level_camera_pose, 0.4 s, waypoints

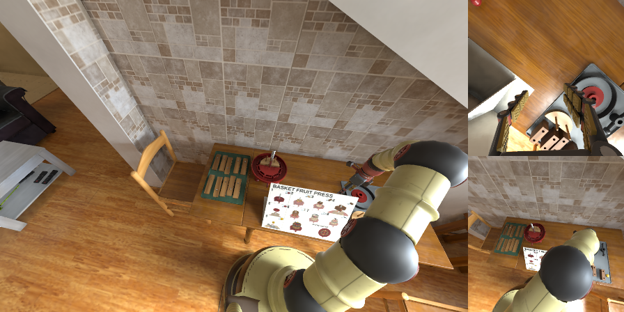R 636 866 419, -4 100 0, 86 4 52, 80. Base. Camera 1750, 0 79 61, 100 0 0
R659716355496600500586504552080 B500500500

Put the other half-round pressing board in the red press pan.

R681721334499600500600501496080 B501501500
